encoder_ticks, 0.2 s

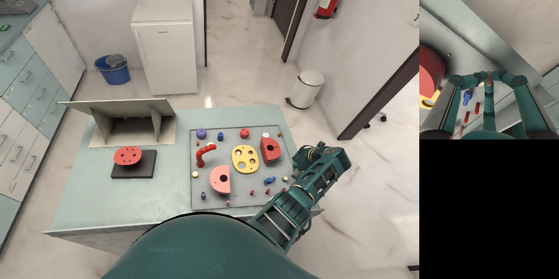R joints 55 39 52 37 -74 111, 439 -402 917, 0 0 -100, -99 -15 0, 7, tips 0 -12 152, 10 6 152, -10 6 152. Torso joints 790. Base. Head -5 54. Camera 102 -7 1675, 58 -5 -81, -9 -100 0
2673,2487,2640,2466,1209,3312,7,0,-12,152,10,6,152,-10,6,152,790,0,0,2048,1992,2668

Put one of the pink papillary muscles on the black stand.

2654,2485,2692,2459,1168,3340,22,0,12,137,-20,-11,127,20,-12,126,790,0,0,2048,1994,2668
